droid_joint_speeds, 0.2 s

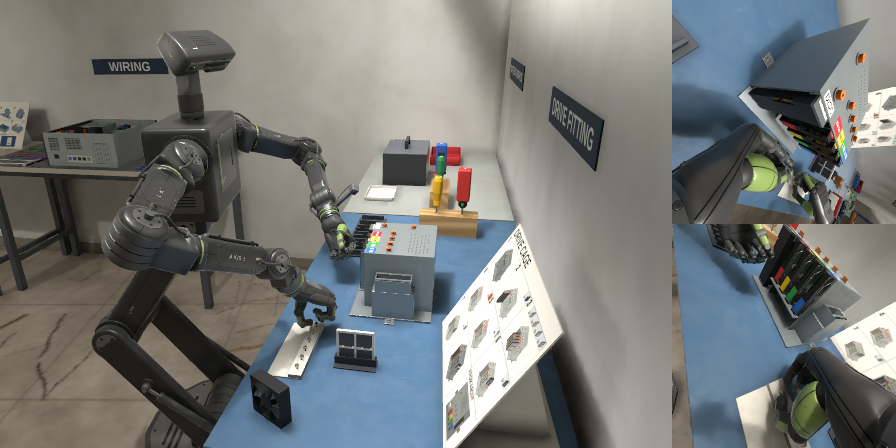R joints 38 85 -74 126 45 -29 29, 351 -293 16, 0 1 -100, 86 50 1, 7, tips 18 31 107, 18 63 108, 6 44 74, -10 40 66, -22 39 60. L joints 63 40 -98 114 -147 17 -6, 408 -63 111, -1 -100 4, -53 4 85, 0, tips 15 -44 124, 21 -54 126, 4 -51 125, -13 -51 121, -28 -53 109. Torso joints 420. Base. Camera 457 -1319 676, -5 93 -37, 100 4 -3

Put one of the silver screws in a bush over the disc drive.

[0.00, 0.00, 0.00, -0.01, 0.01, 0.01, -0.01, 0.94, 0.000, 0.012, 0.000, 0.000, -0.012, 0.000, 0.000, 0.000, 0.000, 0.000, 0.000, 0.000, 0.000, 0.000, 0.000, 0.00, 0.00, 0.00, 0.00, 0.00, 0.00, 0.00, 1.00, 0.000, 0.000, 0.000, 0.000, 0.000, 0.000, 0.000, 0.000, 0.000, 0.000, 0.000, 0.000, 0.000, 0.000, 0.000, 0.000, 0.000, 0.000, 0.00]
